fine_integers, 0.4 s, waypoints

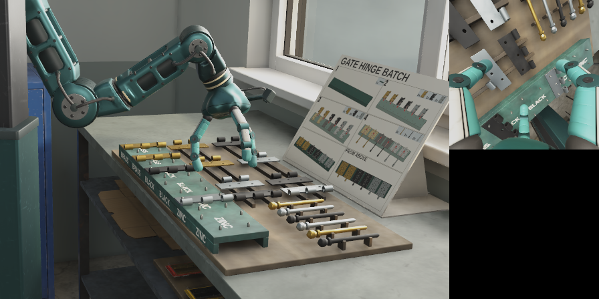R 89 -461 90, -38 -18 -91, -79 58 22, 121, tips 0 -69 153, 59 34 153, -60 35 153. Base. Camera -1248 -491 476, 96 3 -26, 5 -100 5
8944,-46062,9023,12687,-23874,-262,12133,0,-6904,15286,5939,3429,15271,-5999,3464,15265,0,0,0

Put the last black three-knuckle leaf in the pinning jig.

4237,-52310,8747,12716,-24058,-197,12147,0,-6891,15289,5936,3408,15288,-5952,3467,15271,-1,1,1
